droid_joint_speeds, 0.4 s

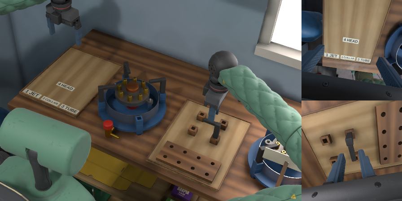R joints 145 54 -124 120 -58 87 -35, 600 -266 133, 0 0 -100, -100 -1 0, 28. L joints 132 60 -100 112 119 -106 51, 606 328 222, 0 0 -100, -5 -100 0, 110. Torso joints 329. Camera -454 -546 1188, 65 32 -69, 47 -88 4

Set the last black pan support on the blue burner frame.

[-0.01, 0.01, 0.00, 0.01, -0.01, -0.01, 0.00, 0.74, 0.00, 0.00, 0.00, 0.00, 0.00, 0.00, 0.00, 0.00, 0.000]
